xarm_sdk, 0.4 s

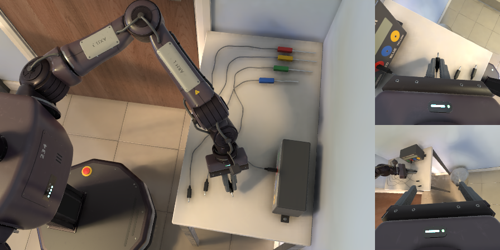R 415 -262 312, 57 38 -73, 13 -92 -37, 110. L 585 90 53, 20 -48 -85, -92 -39 1, 10. Base. Camera 590 -180 1220, -13 35 -93, 98 18 -7
right.set_servo_cartesian([415.5, -262.4, 311.9, -153.2, -34.9, -7.8])
right.set_gripper_position(850)
left.set_servo_cartesian([585.1, 90.4, 53.0, 179.6, -31.6, -66.8])
left.set_gripper_position(78)
base.move(0.0, 0.0, 0.0)

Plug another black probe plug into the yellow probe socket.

right.set_servo_cartesian([415.3, -262.4, 312.0, -153.3, -35.0, -7.8])
left.set_servo_cartesian([607.1, 84.6, 53.5, 180.0, -31.6, -50.0])
left.set_gripper_position(0)
base.move(0.1, 0.0, 0.0)
